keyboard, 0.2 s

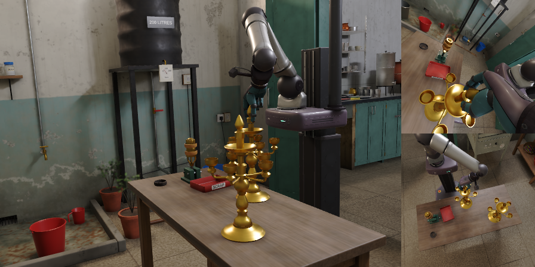R 180 156 1319, 0 100 -1, -17 1 99, 23, tips 15 28 124, 23 67 125, 6 66 125, -10 42 57, -22 42 51. Base. Camera 462, -1 15 99, 100 5 0

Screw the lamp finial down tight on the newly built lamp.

> a1 q9 x15 thumb -2 -7 2 index 0 3 1 middle 0 2 1
